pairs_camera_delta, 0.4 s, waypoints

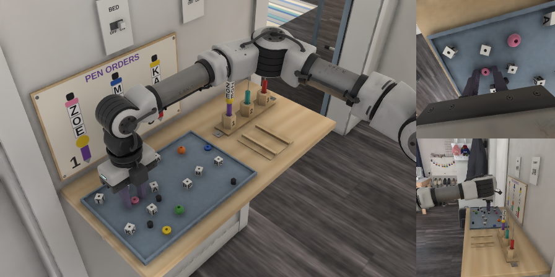R -161 130 854, 1 76 65, 70 -47 54, 29. Camera 670, -1 -76 -65

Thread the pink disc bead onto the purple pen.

position x=+0 y=+0 z=+0 rotation rx=+0.0 ry=+0.0 rz=+0.1 grip=-29
